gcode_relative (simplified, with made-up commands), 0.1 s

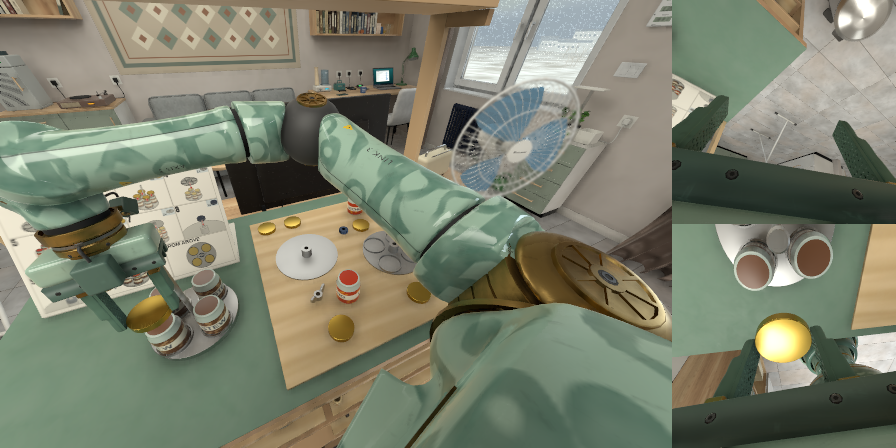R 489 -37 180, -17 6 -98, -36 -93 1, 54. L 443 316 309, 43 0 -90, -1 100 -1, 110. Base. Head -52 39. Camera 160 -67 489, 48 -61 -63, -78 -62 0

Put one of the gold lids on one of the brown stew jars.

T1 G91 G1 X22.4 Y6.6 Z3.7 A-0.1 B0.0 C0.4 S41.7
